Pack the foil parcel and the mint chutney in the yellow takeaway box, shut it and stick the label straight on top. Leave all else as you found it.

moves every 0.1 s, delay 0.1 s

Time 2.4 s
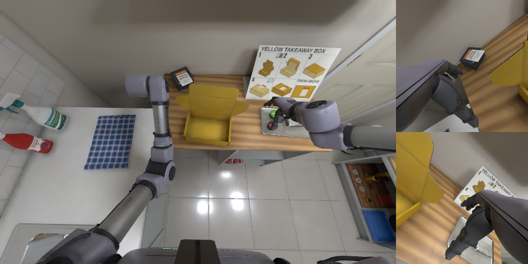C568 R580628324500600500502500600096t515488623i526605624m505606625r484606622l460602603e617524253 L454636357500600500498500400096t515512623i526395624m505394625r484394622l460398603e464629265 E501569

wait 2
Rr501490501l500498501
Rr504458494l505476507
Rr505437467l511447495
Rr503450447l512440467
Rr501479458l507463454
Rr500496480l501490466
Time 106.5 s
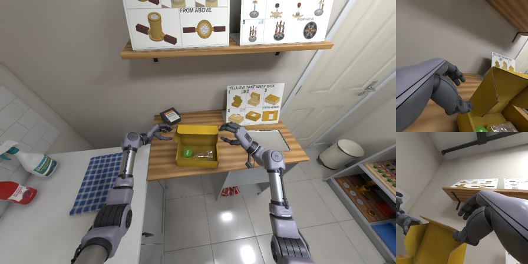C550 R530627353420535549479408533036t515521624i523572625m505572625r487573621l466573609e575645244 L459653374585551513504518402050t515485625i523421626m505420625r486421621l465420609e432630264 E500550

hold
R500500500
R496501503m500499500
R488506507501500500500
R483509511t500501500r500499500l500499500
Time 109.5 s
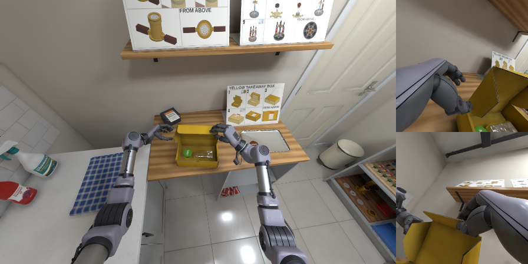C550 R519632359419532549480406528000t515541624i521554625m505554625r489553622l471551610e566643250 L460653374585551513504518402050t515486625i523421626m505420625r486420621l465420609e433629264 E500550

L513500500500499501500
L526499499m500501500
L531500498i500501500
L526500498t500498500i500502500m500502500r500501500l500502500
L522500497t501496500m500501500r500502500
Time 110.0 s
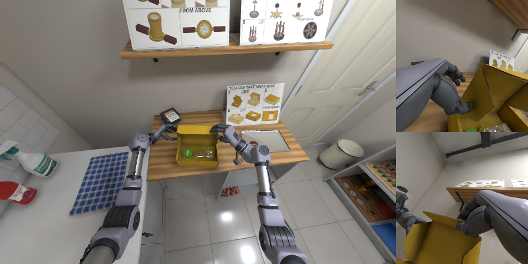C550 R519632359419532549480406528000t515541624i521554625m505554625r489553622l471551610e566643250 L469653374584552513505518402050t515486625i523421626m505421625r486420621l465420609e439632263 E500550

L521500496t501491499i500504499m500502499r500504500l501504500
L518499497t502484497i499508499m500505499
L515498499t501484497i499509499m500505499r501506500l501506500
L509498501t501494499i500503500m500503500
L504499502i500502500m500503500r501507500l501506500
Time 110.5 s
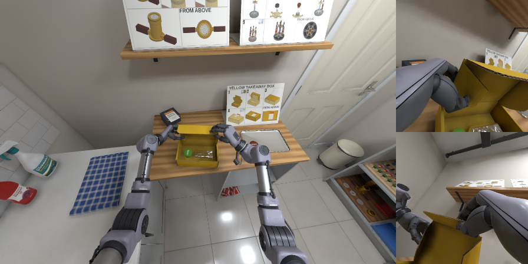C550 R519632359419532549480406528000t515541624i521554625m505554625r489553622l471551610e566642250 L479653373584552513505518402028t515471622i523429625m505427624r487426621l466426609e446634261 E500550

L501500503t501500501i500503500m500503500l501505500
L500500503t501500501i500502500r500504500
L500499503t501499500i500502500m500502500r500503500l501503500
L500499503t500498500m500502500r500503500
L500499504t500497500i500502500l500502500
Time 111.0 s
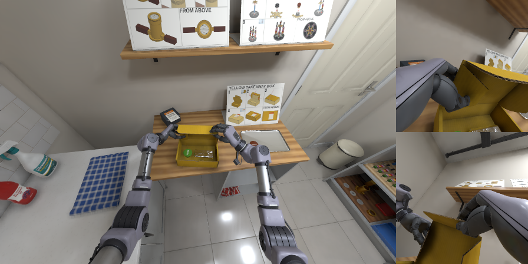C550 R519632359419532549480406528000t515541624i521554625m505554625r489553622l471551610e566643250 L479652374585552513505517402026t515472623i522432625m505430624r487433622l468433609e446632263 E500550

L500500504r500502500
L500500504t501496499i500502500m500502500r500502500l500502500
L500500503t501495499r500501500
L500499503r500501500l500502500
L500499503t501495499i500501500m500501500
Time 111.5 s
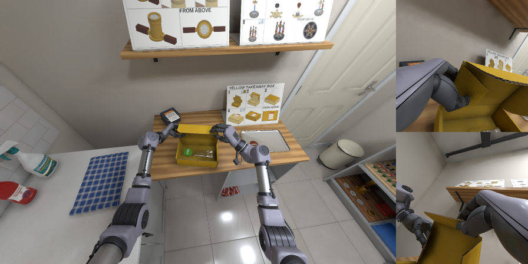C550 R519632359419532549480406528000t515541624i521554625m505554625r489553621l471551610e566643250 L479652376585552513505518402023t515471624i522435625m505433624r488435622l468435609e446630264 E500550

Li500501500m500501500
L500500501t501495499i500502500r500502499l500501500
Lt501494499m500501500
Lt501493498i500502499m500502500l500501500
Lt501492498i500503499m500502500l500501500
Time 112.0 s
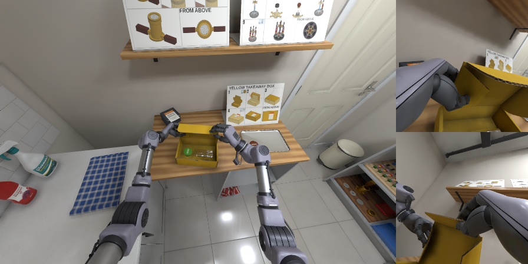C550 R519632359419532549480406528000t515541624i521554625m505554625r489553621l471551610e566643250 L479652377584552513505518402019t515469623i522436625m505434624r488435621l469437609e446629265 E500550

Lt501492498i500503499m500502500
Lt501492498i500504499l500501500
Lt501492498i500504499m500502499
Lt501492498i500505499m500503499r500502499l500501500
Rt503525489m500494498 Lt501491498i500506499r500503499l500501500
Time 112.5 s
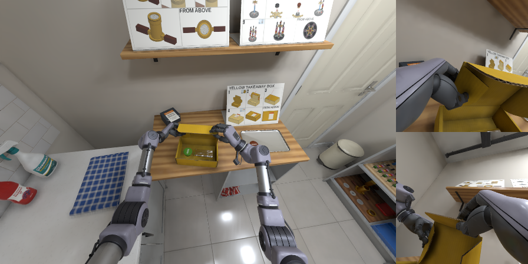C550 R519632359419532549480406528000t515541624i521554625m505554625r489553621l471551610e566643250 L479652377584552513505518402012t516464622i522438624m505436624r488436621l469438609e446629265 E500550

Li500506499m500503500
Lt500491497i499507498m500504499l500502500
Lt500490496i499508497m500505499r500502500
Li499508498r500502500l500502500
Lt501492497m500504499r500500501
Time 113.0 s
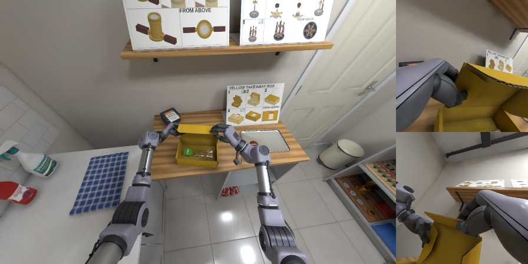C550 R519632359419532549480406528000t515541624i521554625m505554625r489553621l471551610e566643250 L479652377584552513505518402003t515459621i522441624m505440624r488438621l469440609e446629265 E500550

Li499508498r500501500l500501500
Lm500504499l500502500
Lt501492498
L500501497t501494498i500506498
L500501496t500496499i500504499m500502499
L500502495t500499500i500501500m500501500
L501502495t500500499i500501500m500501500l500499500
L501502495i500500499m500500499r500499500
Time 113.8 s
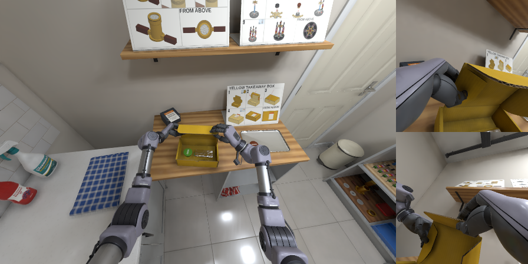C550 R519632359419532549480406528000t515541624i521554625m505554625r489553622l471551610e566643250 L479652376584552514505518402004t515459622i522441625m505440624r488439621l470443609e446631264 E500550

L501502494t500499499i500502499m500502499r500501500
L500502494500500500500t500499500m500502499r500501500
L498502495t500502500i500500499m500499499r500498500l499497500
L492503497t500508501i500496500m500495500r500495500l499493500
Rm500493497r500494497 L485503498t500507502i500499500m500498500r500497500l499495500
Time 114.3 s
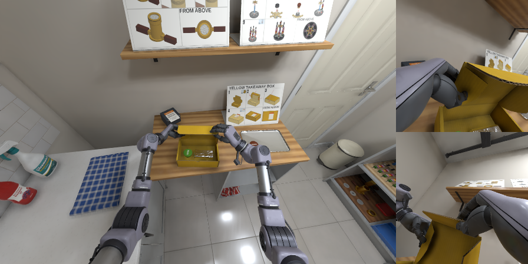C550 R519632359419532549480406528000t515541624i521554625m505554625r489553622l471551610e566643250 L478652374584552514505518402009t515461622i522438625m505437625r488437621l469441609e446633262 E500550

L480499499t500509501i500497500m500496500r500495500l499493500
L478494499t500507501i500498500m500498500r500498500
L475488498t500510501i501493500m500494501r500495500l499493500
L475484498t500509501i501492500m500493501r499493500l498492500
L484488499t500509500i501490500m500490500r499490500l498490500
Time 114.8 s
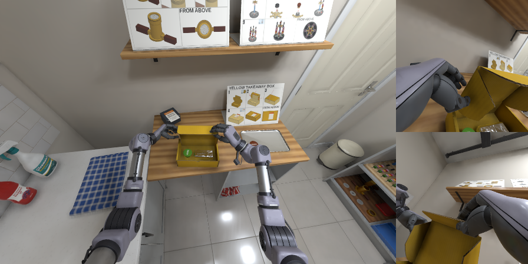C550 R519632359419532549480406528000t515541624i521554625m505554625r489553621l471551610e566642250 L468650373584552514505518402028t515475624i522432625m505431625r487431621l467431609e438633261 E500550

Lt500507500i501493500l498492500
hold
hold
hold
Rt503514495i499492497m500496498r500497499
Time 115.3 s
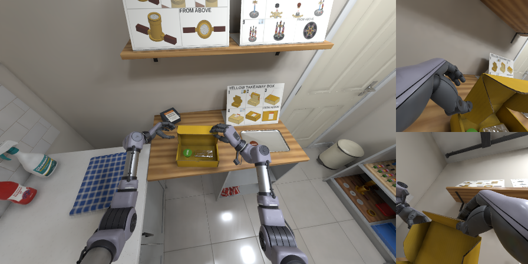C550 R519632359419532549480406528000t515541624i521554625m505554625r489553621l471551610e566642250 L464647372584552514505518402048t515485624i523422625m505421625r486421621l465421609e436633261 E500550

Rt500501500i500499500m500499500r500499500
Rt500499500i500501500m500501500r500501500l500501500
hold
Ri500501500m500501500r500501499l500502500
Rt500500499i500501500m500501500r500501500
Rt500496500i500505500m500505500r500505500l499505500
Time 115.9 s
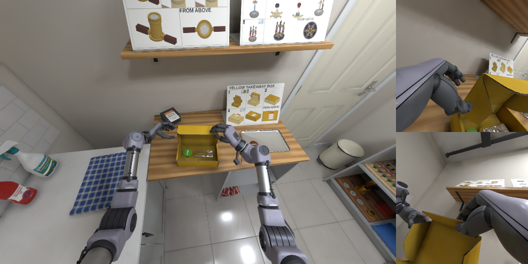C550 R519632359419533549479406528002t515538624i521555625m505556625r489555621l471552610e566643250 L464647372584552514505518402048t515485624i523422625m505421625r486421621l465421609e436633261 E500550

Rt500491500i501509500m500509500r499508500l498507500
Rt500490500i501509500m500509500r499508500l498510500
Rt500494500r499507500l499507500
Rl499506500
Rl499505500
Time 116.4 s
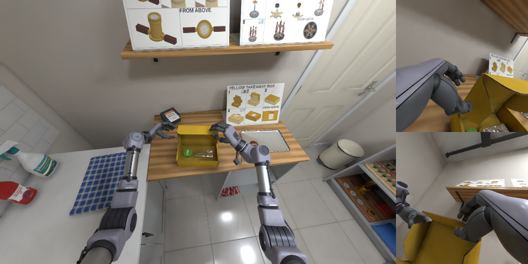C550 R519632359419532549480406528022t515529624i522565625m505565625r488565622l469563610e566643250 L464647372584552514505518402048t515485624i523422625m505421625r486421621l465421609e436633261 E500550

R505497497t500498500i500502500m500502500r500503500l499506500
R516493491498499500500t500497500i500503500
R523490489496499500500m500502500
R523491492493499500500t500497500i500503500m500503500r500503500l499503500
R518494497489499500500t501497500
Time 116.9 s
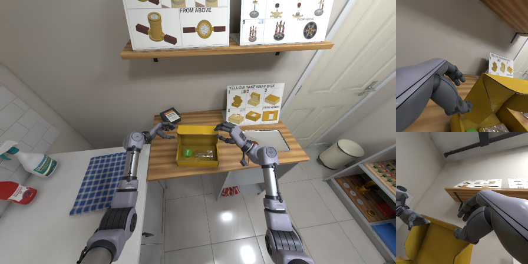C550 R526629356419535547479408532027t514526624i522568625m505568625r487568622l467569610e571644248 L464647372584552513505518402048t515485624i523422625m505421625r486421621l465421609e436633261 E500550

R513496501485500499500i500502500m500503500r500503500
R508497504483500499500t500497500i500502500r500502500l500502500
R506498506482501500500i500502500m500502500
R506499507481501499500t500498500i500502500m500502500r500502500l500502500
R506500508481501499500
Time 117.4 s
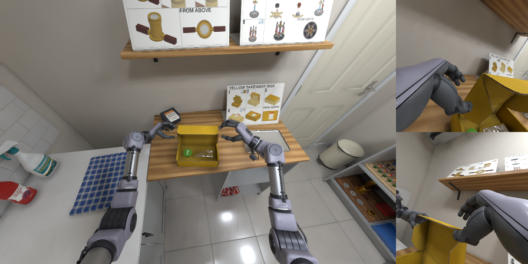C550 R532628357419548534478422558035t515522624i523572625m505572625r487572622l467572610e574642248 L464647372584552514505518402048t515485624i523422625m505421625r486421621l465421609e436633261 E500550

R506498509482501499500t500498500i500502500m500502500r500502500l500502500
R506499509481501499500 L500498500
R505498509481501499500t500497500i500502500m500502500r500502500l500502500 L499493499499502501500
R505498509482501499500t500498500 L497485498497505502500
R505498510482501499500t500497500i500503500m500502500r500503500l499503500 L496478499495507503500
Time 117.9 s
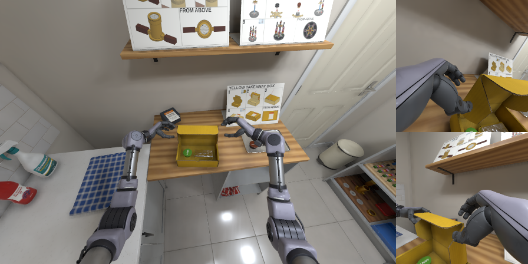C550 R535627361420558516478448582040t515519624i523574625m505574625r487575622l466575610e572637256 L464645372584553511503517401048t515485624i523422625m505421625r486421621l465421609e436632262 E500550

R505497511481501499500m500502500r500502500 L497475499495508504500
R504497511481501499500t500497500i500503500m500503500r500502500l499503500 L497476498495508504500t500501500i500499500
R504497510482501499500l500501500 L497476497495508503500
R502497509482501499500t500498500i500502500m500502500r500503500l500502500 L498477498495508503500
R500497509481501499500r500502500 L501479499494508503500
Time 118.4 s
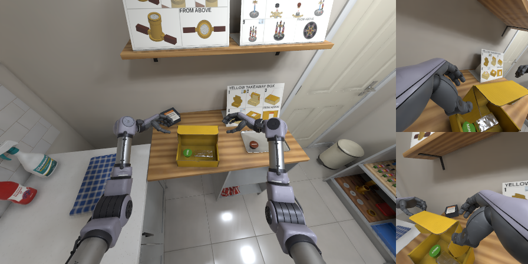C550 R538626365421561496479480596047t515516624i523578625m505578626r487577622l465578610e570627266 L462633370581558494488507401049t515485624i523421625m505421625r486421621l465421609e433623269 E500550

R492497509484500499500t500499500m500501500 L509482499495507503500
R480497508491500499500 L522485499497504502500
R468497505495500499500 L534489498499502501500
R461497502 L541494499
R465497501 L536497500
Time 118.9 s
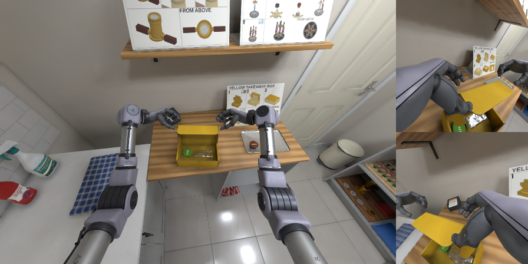C550 R527624369421559483479500598049t515515624i523579625m505579626r486579622l465580610e563617274 L473625369578560484479500402050t515486624i523421625m505421625r486421621l465421609e438616275 E500550

R482499500 L518499500
R495500500
hold
hold
R500511497 L500511497500501500500
R500522493501501499500 L500521492t500499500i500501500
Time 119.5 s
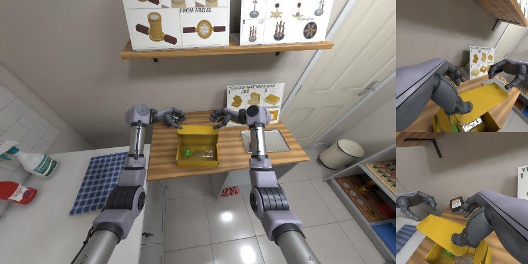C550 R520624369422560483479500598049t515515624i523579625m505579626r486579622l465580610e557617275 L480624369578560484479501402050t515486624i523421625m505421625r486421621l465421609e445616275 E500550

R500524487505500499500 L500524487503501500500
R499520485508499500500t500502500i500498500m500498500r500498500 L500520485508502500500t500498500m500501500r500502500l500502500
R500518488509499500500t500504500m500499500l500498500 L500517488509501500500t500497500i500501500
R500516492508500500500t500508500i500496500m500498500r500496500l501496500 L500516492508500500500t501492499i500503500m500502500r500504500l501504500
R501515497505500500500t500512498i500495499m500497499r500495500l501494500 L500514498t501489499i500505500m500503500r500505500l501504500
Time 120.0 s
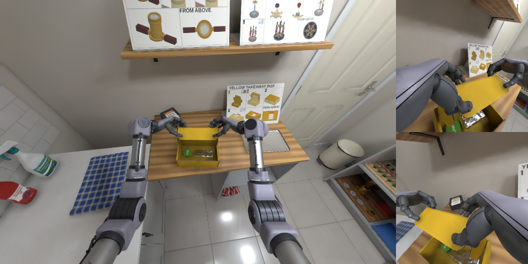C550 R520636363422562490479489597046t515516624i523577625m505578626r487577622l465578610e557630265 L480636363577562488477511403046t515483624i523422625m505422625r486422622l466422609e444628266 E500550

R501514502502499500500 L499513502502501500500i500505500
R500511507500498500500t500510498i500494499m500496499l501496500 L500511506500502500500t500492499i500506500m500504500
R500509506498497499500m500496500l501497500 L500510506499503501500t500493498i500506499m500505499r500505500l501505500
R499509502500496498500i500496500r500498500l501497500 L501509502500504502500t500494499i499507499r500505500l501505500
R499509497504495498500t499503500i500496500m500498500l501497500 L501510496504505502500m500504500r500505500l501505500
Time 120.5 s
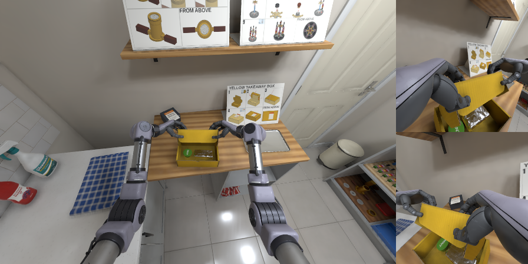C550 R521641364423563489476487596031t516527623i523572624m505573625r487573622l467572610e557628266 L480641365577563488474513404030t516472623i523427625m505427625r487428622l466427609e444627268 E500550

R499511489510496498500t499499501i500498500 L501511488509504502500r500501500
R499512483514497498500t499500500r500499500 L501512483514503501500t499498500i500503500r500501500l501503500
R499514479517497498500t499502500i500498500m500498500l500498500 L501515479517503501500t499500500i500502500
R499515480518497498500i500498500 L501516480518503501500t499500500i500501500
R499516481519498498500r500499500 L501517481519502501500t500499500l500499500
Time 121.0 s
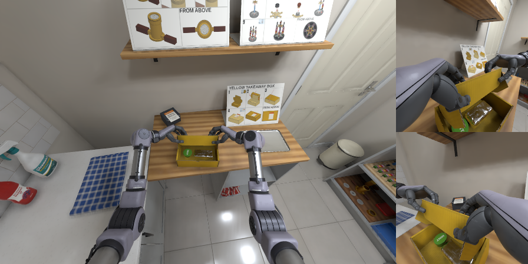C550 R520647359426567497469470590029t516527623i523570625m505571625r487571622l467569610e558636259 L480647359574567495467530411026t516472623i522431625m505430625r487431622l468433609e443634260 E500550

R498517482519498498500t500502500l500498500 L501518482519502501500t500499500i500499500m500499500r500499500l500498500
R498519484518498498500t500501500i500499500 L501519483518502502500
R499518486517498499500t500499500i500500501m500500501 L501518486517502501500
R499512491511499499500 L501511491511501500500l500499500
Rt500499500 L500504496
